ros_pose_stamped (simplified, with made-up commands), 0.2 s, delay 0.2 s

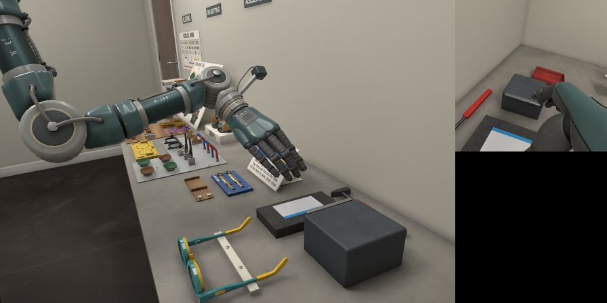R 320 -631 130, 23 -41 -88, -64 -75 18, 96, tips 15 -12 123, 21 106 124, 4 106 125, -13 106 121, -27 101 104. Base. Camera -232 -855 382, 78 51 -35, 52 -85 -7
pose: {position: {x: 0.3196, y: -0.6309, z: 0.1302}, orientation: {x: 0.917, y: -0.317, z: 0.181, w: 0.163}}
gripper: {position: 0.0960}
thumb: {thumb_x: 0.0153, thumb_y: -0.0123, thumb_z: 0.1230}
index: {index_x: 0.0212, index_y: 0.1062, index_z: 0.1240}
middle: {middle_x: 0.0041, middle_y: 0.1063, middle_z: 0.1253}
ring: {ring_x: -0.0126, ring_y: 0.1065, ring_z: 0.1214}
little: {little_x: -0.0274, little_y: 0.1010, little_z: 0.1040}
base: {forward: 0.0000, left: 0.0000, turn_left: 0.000}

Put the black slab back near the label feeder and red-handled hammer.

pose: {position: {x: 0.3135, y: -0.6204, z: 0.1575}, orientation: {x: 0.894, y: -0.310, z: 0.239, w: 0.216}}
thumb: {thumb_x: 0.0154, thumb_y: -0.0124, thumb_z: 0.1227}
index: {index_x: 0.0212, index_y: 0.1062, index_z: 0.1242}
middle: {middle_x: 0.0042, middle_y: 0.1065, middle_z: 0.1253}
little: {little_x: -0.0275, little_y: 0.1041, little_z: 0.1020}
base: {forward: 0.0001, left: 0.0000, turn_left: 0.000}
